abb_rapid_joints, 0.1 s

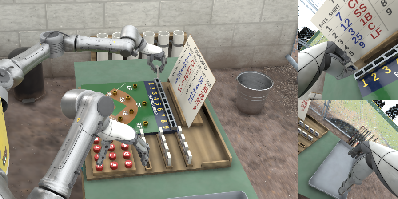R joints 82 88 -35 111 -88 97 -135, 494 -300 1190, 0 0 -100, 100 0 0, 104, tips 9 -10 133, 25 112 135, 7 113 135, -11 113 131. L joints 58 74 -51 80 66 -50 24, 782 544 956, 17 8 -98, -99 1 -17, 7, tips 17 -40 134, 26 -63 135, 7 -63 135, -12 -46 60. Torso joints 621. Base. Camera 363 -1216 2039, 18 80 -57, 98 -18 5
T_ROB_R: MoveAbsJ [82.1,87.8,-35.3,110.7,-88.1,96.7,-135.4], vmax, fine, tool0;
T_ROB_R: g_MoveTo 103.7;
T_ROB_R: Set_thumb [8.8,-10.0,133.1];
T_ROB_R: Set_index [24.9,112.2,134.9];
T_ROB_R: Set_middle [6.5,112.7,135.3];
T_ROB_R: Set_ring [-11.4,113.1,131.4];
T_ROB_L: MoveAbsJ [57.6,73.5,-50.9,80.4,65.6,-50.0,24.2], vmax, fine, tool0;
T_ROB_L: g_MoveTo 6.6;
T_ROB_L: Set_thumb [16.8,-40.3,134.2];
T_ROB_L: Set_index [25.7,-63.0,135.5];
T_ROB_L: Set_middle [6.6,-63.1,134.9];
T_ROB_L: Set_ring [-11.5,-46.2,60.4];
Set_torso [620.9];
Set_base [0.0,0.0,0.0];

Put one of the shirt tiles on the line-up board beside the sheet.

T_ROB_L: MoveAbsJ [56.8,73.5,-50.9,80.7,64.4,-48.9,24.9], vmax, fine, tool0;
T_ROB_L: g_MoveTo 0.0;
T_ROB_L: Set_thumb [17.9,-60.3,127.2];
T_ROB_L: Set_index [23.7,-52.5,131.5];
T_ROB_L: Set_middle [6.3,-53.8,130.6];
